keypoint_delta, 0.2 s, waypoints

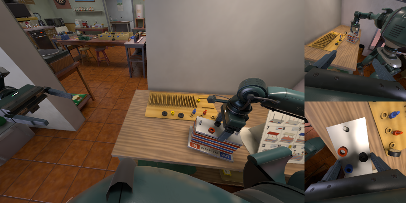R 297 388 251, -1 100 1, 36 0 93, 88. L -322 245 242, 96 29 -3, -3 2 -100, 110. Base. Camera 503, 0 67 74, 100 0 0

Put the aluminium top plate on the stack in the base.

R500504500494500485506499515 L500500500 B500500500
